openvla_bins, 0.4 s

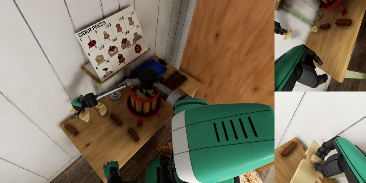R -346 114 1047, -6 53 84, -87 -43 22, 13, tips 15 34 124, 23 62 125, 6 61 125, -10 43 56, -22 42 51. L -128 429 900, -22 59 78, 15 81 -57, 15, tips 15 -26 125, 15 -68 126, 6 -44 74, -10 -40 66, -22 -39 60. Base. Camera 1168, -1 -60 -80

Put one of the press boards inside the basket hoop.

176 102 74 126 123 129 0 128 128 128 128 128 128 128 128 128 128 128 128 128 128 128 128 128 128 128 128 128 39 128 128 128 128 128 128 128 128 128 128 128 128 128 128 128 128 128 128
